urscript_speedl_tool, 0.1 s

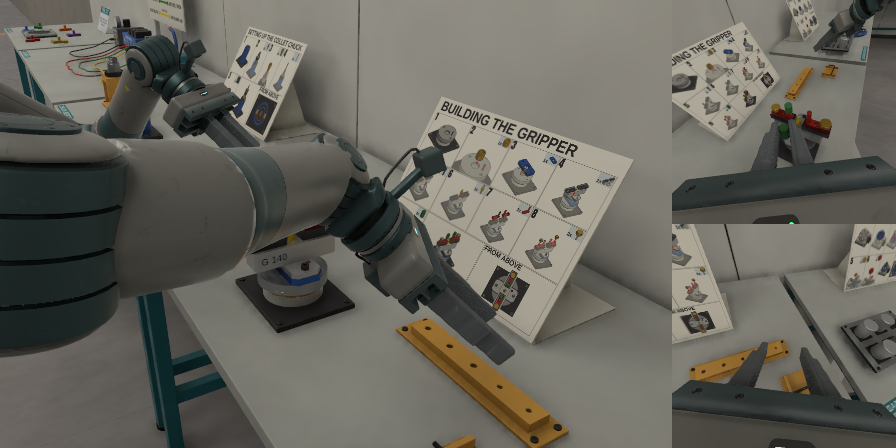R 172 399 555, 71 71 3, 4 0 -100, 60. L -119 348 935, 72 59 -37, -46 0 -89, 18. Base. Camera 1353, 0 43 90, 100 0 0

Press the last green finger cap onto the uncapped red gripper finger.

speedl(in_tool([0.000, 0.000, 0.000, 0.00, 0.00, 0.00]), a=5) # right
rq_move(135) # right
speedl(in_tool([0.074, 0.141, 0.112, 0.00, 0.00, 0.00]), a=5) # left
rq_move(255) # left
set_base([0.000, 0.000, 0.00])
